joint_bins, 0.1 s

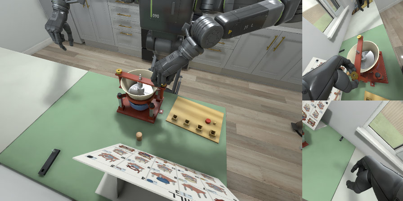R joints 98 89 -87 125 71 -67 41, 413 -373 231, 0 0 -100, 100 -1 0, 16, tips 15 25 124, 15 69 125, 7 44 74, -10 40 66, -21 39 60. L joints 112 48 -113 108 102 -41 -5, 469 118 203, 0 0 -100, -50 87 0, 25, tips 15 -26 124, 23 -66 126, 7 -65 126, -10 -41 66, -22 -39 60. Torso joints 271. Base. Camera 866 191 562, -62 -19 -76, -32 95 3

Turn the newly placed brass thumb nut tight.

128 128 128 128 128 128 128 43 128 128 128 128 128 128 128 128 128 128 128 128 128 128 128 128 128 128 128 128 128 128 46 128 127 128 128 129 128 128 128 128 128 128 128 128 128 128 128 128 128 128
